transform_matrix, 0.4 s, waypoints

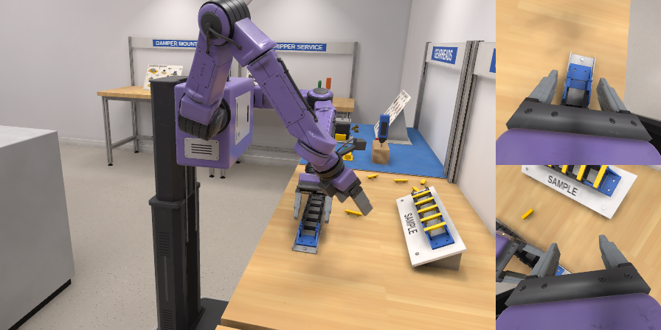R 488 -292 160, 49 42 -76, 64 -77 0, 75. L 383 -203 68, 0 -66 -75, -100 1 0, 75. Base. Camera 425 -1237 537, -21 93 -30, 97 22 2
right matrix: 0.588 0.642 0.492 0.488 0.489 -0.767 0.416 -0.292 0.644 -0.004 -0.765 0.160; gripper: 0.075
left matrix: -0.006 -1.000 -0.005 0.383 -0.750 0.008 -0.661 -0.203 0.661 -0.001 -0.750 0.068; gripper: 0.075
base: 0.000 0.000 0.000

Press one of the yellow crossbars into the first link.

right matrix: 0.588 0.641 0.492 0.488 0.489 -0.767 0.415 -0.292 0.644 -0.003 -0.765 0.161
left matrix: 0.218 -0.958 0.184 0.436 -0.719 -0.285 -0.633 -0.116 0.659 0.006 -0.752 0.103; gripper: 0.040
